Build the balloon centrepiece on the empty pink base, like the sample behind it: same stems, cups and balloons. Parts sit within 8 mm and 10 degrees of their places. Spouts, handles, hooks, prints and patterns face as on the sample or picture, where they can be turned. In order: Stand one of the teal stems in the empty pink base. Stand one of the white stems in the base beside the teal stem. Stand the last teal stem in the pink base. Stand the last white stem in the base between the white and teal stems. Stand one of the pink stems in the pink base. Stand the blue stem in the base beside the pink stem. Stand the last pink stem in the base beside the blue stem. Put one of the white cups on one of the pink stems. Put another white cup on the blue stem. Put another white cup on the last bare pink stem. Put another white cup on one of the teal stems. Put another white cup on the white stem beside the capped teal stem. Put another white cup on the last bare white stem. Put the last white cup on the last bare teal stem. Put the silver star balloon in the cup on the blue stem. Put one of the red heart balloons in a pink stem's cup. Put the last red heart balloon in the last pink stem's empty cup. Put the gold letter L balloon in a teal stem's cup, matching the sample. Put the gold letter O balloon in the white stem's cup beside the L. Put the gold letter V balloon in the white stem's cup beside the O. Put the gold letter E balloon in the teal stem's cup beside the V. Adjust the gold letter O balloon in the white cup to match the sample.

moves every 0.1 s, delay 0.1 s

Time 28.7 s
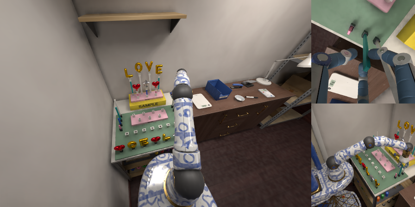C545 R545660422500600500476500597020t500481645i515509644m485509644e529579344 E486545

R500512500
R500506500
hold
hold
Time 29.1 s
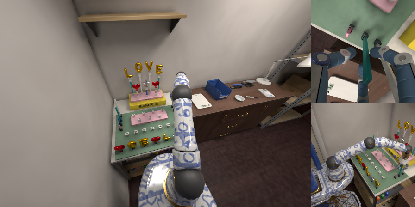C545 R545665422500600500476500597029t500477646i520511646m480511646e529580345 E486545

Ri493496501m507496501
Ri485492492m515492492
Ri485492492m515492492
Ri486492491m514492491
Ri485494491m515494491
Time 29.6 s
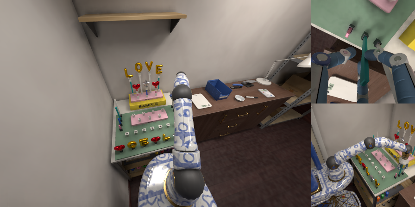C545 R545665422500600500476500597016t500477646i512504643m488504643e529580345 E486545

Ri484496491m516496491
Ri484498491
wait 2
R500491500
R500482500
R498475499
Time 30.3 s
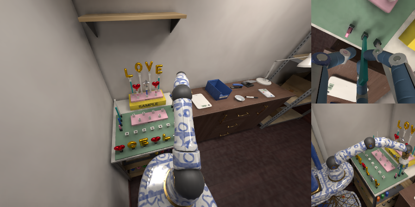C545 R545664422500600500476500597015t500477646i511503642m489503642e529580345 E486545

R494473498
R480475495
R466479493
R456483491
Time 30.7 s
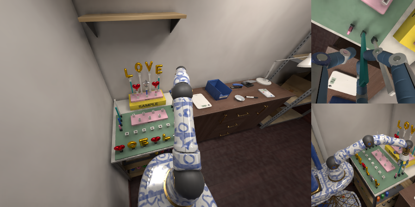C545 R541653421500600500476500597015t500477646i511503642m489503642e527575342 E486545

R454486490
R458489491
R465494493
R476500495e486498497
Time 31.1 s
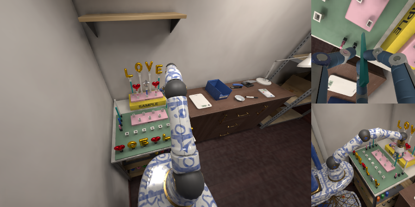C545 R523646418500600500476500597015t500477646i511503642m489503642e518568337 E486545

R487504497499500501500
R495503499
R499501500
hold
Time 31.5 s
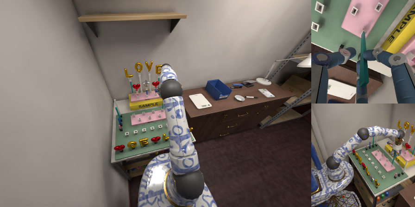C545 R516647416500600499476500597015t500477646i511503642m489503642e514568336 E486545

hold
R500501500502499498500
R500502500503499497500
R499504499
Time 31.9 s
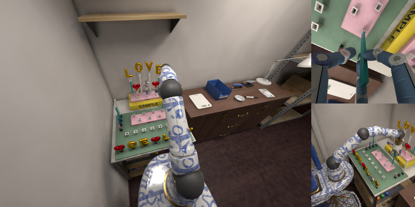C545 R516648416501600500476500597015t500477646i511503642m489503642e514567336 E486545

R500508500501500499500
R500510500501500499500
R500510500
R500511500
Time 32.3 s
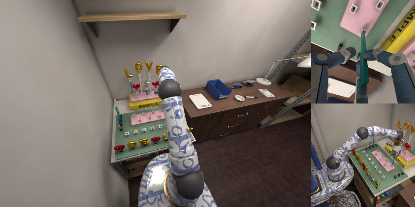C545 R515650416503600502475498597015t500477646i511503642m489503642e512567335 E486545

R500514501
R500517501
R500518500
R500516500
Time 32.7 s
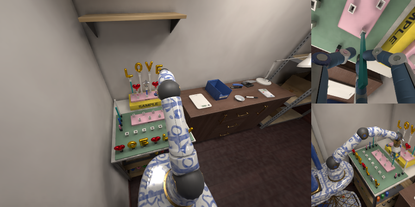C545 R515655417503600503475498597014t500477646i510502641m488501641e512569337 E486545

R500514500
R500510500
hold
hold
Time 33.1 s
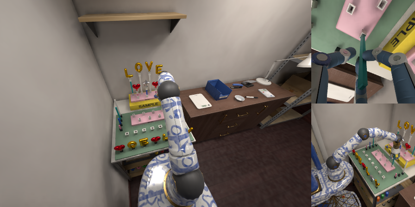C545 R515659417503600503475497597014t500477646i510502640m488501641e512570338 E486545

R500504500i492499497m508499497
R500503500i499500500m501500500
R500502500t500499500i501501500m499501500
R500501500t500498500i501502500m499502500
R500498500t500497500i501502500m499502500
R500495500t500496500i502502500m498502500
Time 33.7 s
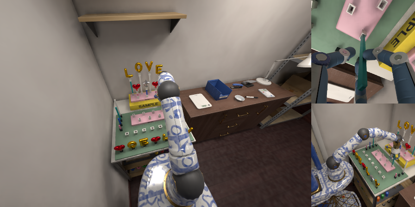C545 R515660416503600503475498597018t500476646i512502641m486501641e512570337 E486545

R500489500i508507503m493508503
R500482500i509509504m492509504
R500475499i508508505m493509504
R500471500i505505503m495506502
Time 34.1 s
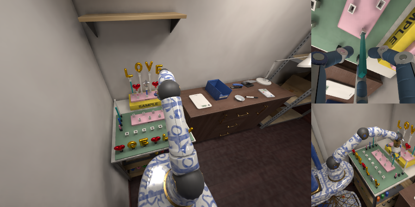C545 R515655416503600503475498597029t500473646i518508643m481507644e512568336 E486545

R501469501i503503502m497503501
R506470503501500501500i502502501m498502501
R519476511503500502500
R532483519504500502500
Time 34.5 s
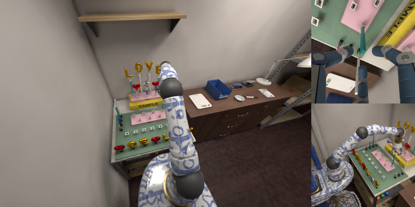C545 R517641418502600505475496597039t500472646i524513646m476513646e514565334 E486545

R540489525505500502500
R542491527506500503500
R539494525505500503500
R533497521504500502500
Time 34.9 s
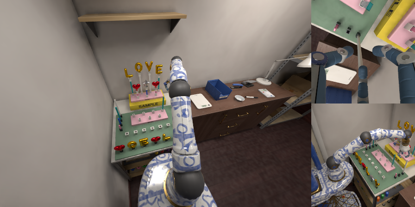C545 R534636429498599512476488596039t500472646i524513647m476514646e524570339 E486545

R522502514504500501500
R512506508504500501500
R505504503
hold
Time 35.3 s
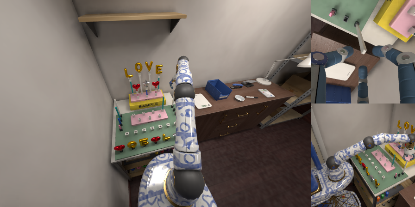C545 R542637434496599517476483596039t500472646i524513647m476514647e531577343 E486545

hold
hold
R499508501500501500500t500505500i496498500m504498500
R499517501t500506498i491496497m508496497
R499525501t500501500i498499500m502499500
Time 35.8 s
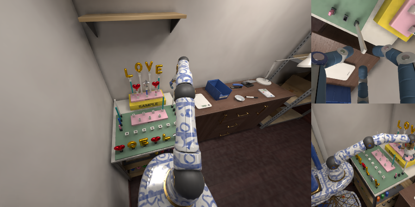C545 R542638434496598517476483596038t500473646i523513647m476513647e531577343 E486545

R499529500t500503499i496498499m504498499
R500527500t500510496i488493494m512493494
R500522500t500501500i499499500m501499500
R500516500t500505498i493496497m507496497
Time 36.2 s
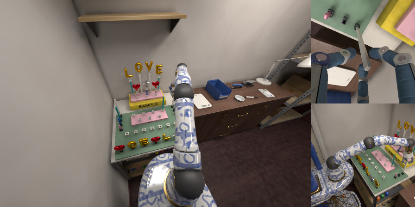C545 R542650434496599517477483596022t500480645i516509644m484509644e531579344 E486545

R500512500t500494503i508505504m493505504
R500506500m494504503
hold
Ri503502501
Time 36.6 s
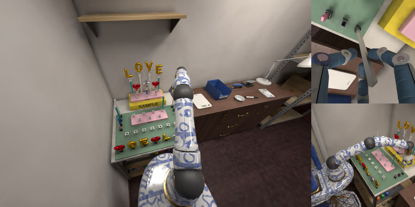C545 R542655434496599517477483596025t500478646i518510646m482510646e531580345 E486545

hold
hold
hold
hold
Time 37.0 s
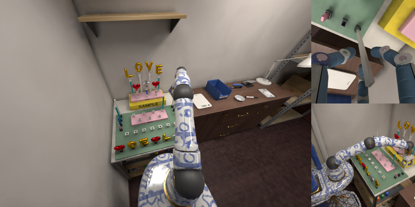C545 R542655434496599517477483596031t500477647i520512647m480512647e531580345 E486545

Ri499500500
Ri490494499m509494499
Ri485491493m515491493
Ri485491492m515491492
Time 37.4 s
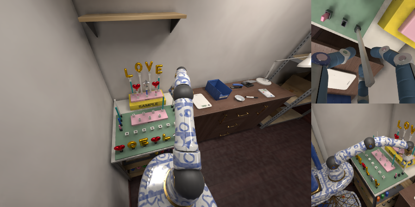C545 R542655434496599517477483596028t500477647i518511647m481511647e531580345 E486545

Ri486492491m514492491
Ri485494491m515494491
Ri485495491m516496491
hold
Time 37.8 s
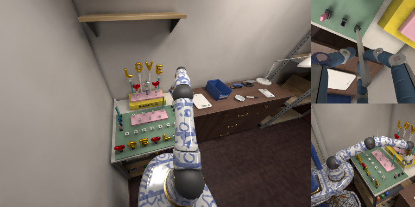C545 R542655435496598517477483596015t500477647i511504643m489504643e531580344 E486545

Rm515496491
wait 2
R500491498
R500482498
R500472497
R498469493
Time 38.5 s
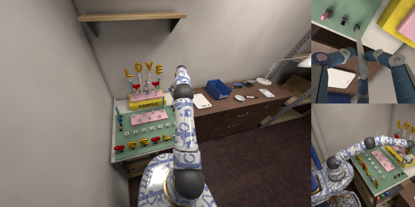C545 R542651434496598517476483596012t500477647i507506642m493506642e531579344 E486545

R490474480i492492494m509492493
R481480467i491492493m510492492e481456472
R474482457i495497496e477453466
R468485455i496499497
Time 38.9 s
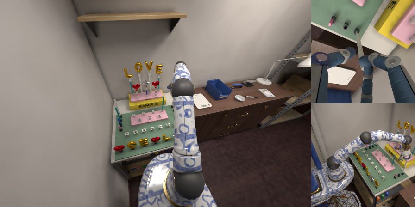C545 R536642426496598517476482596008t500477647i499498636m496510641e527568337 E486545

R464488463
R468491474
R483495487
hold
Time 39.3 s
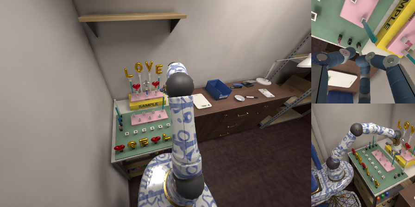C545 R523637413496598518477482596008t500477647i499495634m496507640e519553324 E486545

hold
R500500500500500500500
hold
hold
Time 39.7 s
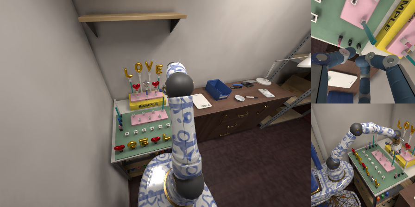C545 R523637412496598517477482596008t500477647i498495634m496507640e518553323 E486545

hold
hold
R505499505t500498500i524517513m482507507
R511498512t500495500i526518513m480508507
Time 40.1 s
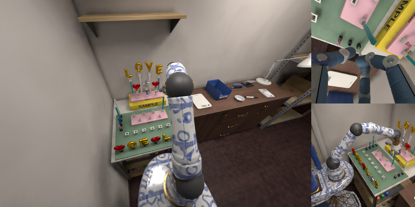C545 R523637413496598517477482596008t500477647i499495634m496507640e518553323 E486545

R517497519i523517511
R522497524m491503502
R527496529
R529496532m498500500
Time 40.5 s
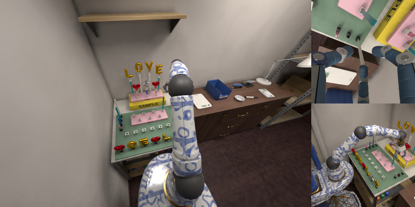C545 R531636422496599517477483596038t500472647i523514647m477514647e522559330 E486545

R527499529
R522502524
R514504516
R507506509
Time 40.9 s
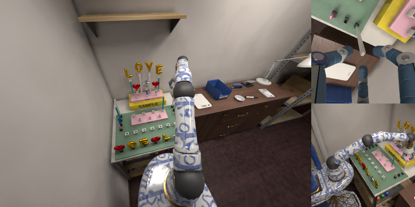C545 R541636433496599517477483596040t500472647i524514647m476514647e529573341 E486545

R502504503
hold
hold
R500507500t500503500i497498500m503498500
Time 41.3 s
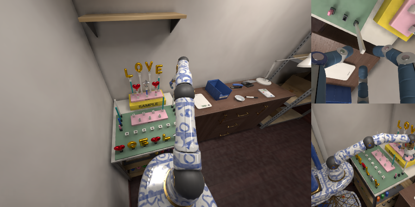C545 R542637434496598517477483596040t500472647i524514647m476514647e531577343 E486545

R501516499t500503500i496497499m504498499
R501524499t500511496i485491494m514492494
R500528499t500503500i498499500m502499500
R499527500t500507497i491495496m509495496
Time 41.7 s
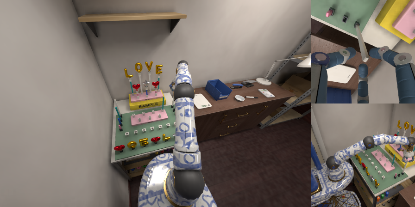C545 R543645434496598517477483596022t500479645i515509644m484509644e531577343 E486545

R500523500t500497502i505503503m496503503
R500517500m496502502
R500511500500500501500
R500505500
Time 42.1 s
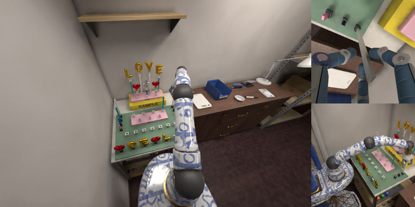C545 R542655434496598517477483596027t500478646i518511646m482511646e530579344 E486545

hold
R500500500
hold
hold
